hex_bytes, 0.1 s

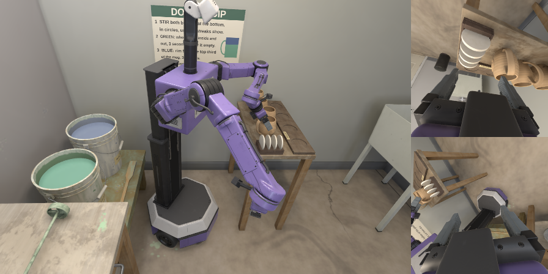R 218 648 515, 13 82 55, -28 57 -78, 94. L 367 672 1060, 56 81 18, -25 -4 97, 94. Base. Camera 1629, 3 60 80, 100 -5 0

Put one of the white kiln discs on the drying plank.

8008008008008008000008E17E885A86479284C000800800800
